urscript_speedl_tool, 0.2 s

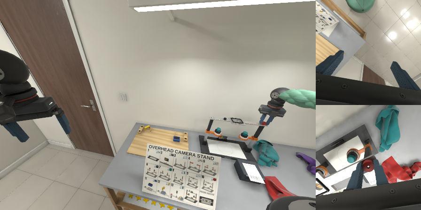R 740 471 573, 2 100 -1, 89 -3 -45, 25. L -373 258 257, 0 100 0, -96 0 -29, 110. Base. Camera 797, 0 50 87, 100 0 0

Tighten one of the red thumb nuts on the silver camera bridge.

speedl(in_tool([0.001, 0.002, 0.000, 0.01, -0.01, 1.86]), a=5) # right
rq_move(255) # right
speedl(in_tool([0.000, 0.000, 0.000, 0.00, 0.00, 0.00]), a=5) # left
rq_move(0) # left
set_base([0.000, 0.000, 0.00])
